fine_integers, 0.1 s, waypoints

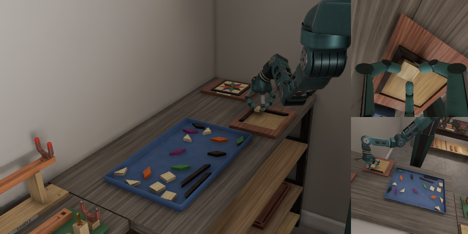R 441 -443 34, 0 0 -100, -100 -1 0, 43, tips 0 -28 137, 26 15 137, -26 15 137. Base. Camera -191 1090 791, 53 -73 -43, -82 -57 -5
44094,-44350,3405,22303,-22060,24,4256,0,-2836,13655,2624,1515,13678,-2605,1504,13672,0,0,0

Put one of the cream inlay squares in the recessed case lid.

44148,-44295,3415,22304,-22061,24,2784,0,-2641,13566,2226,1416,13484,-2202,1402,13479,52,0,5
